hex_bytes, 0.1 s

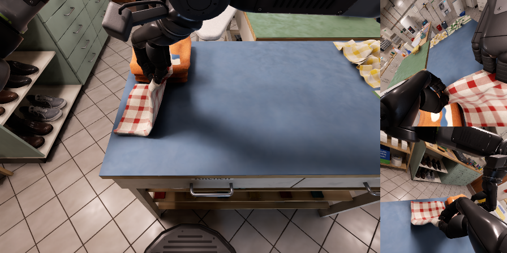R -72 257 312, 0 100 0, -71 0 70, 0, tips 16 43 123, 21 57 125, 4 55 125, -13 51 122, -27 53 109. L -85 258 477, 0 100 0, -96 0 -28, 0, tips 16 -41 123, 21 -56 125, 4 -57 125, -13 -52 122, -28 -54 109. Base. Head 0 49. Camera 1307, 0 81 58, 100 0 0

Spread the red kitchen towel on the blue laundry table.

85282779F800800800FFF8008008008008008008008008008008008008008008008088517A1801801809FE7800800800800800800800800800800800800800800800800800800800800
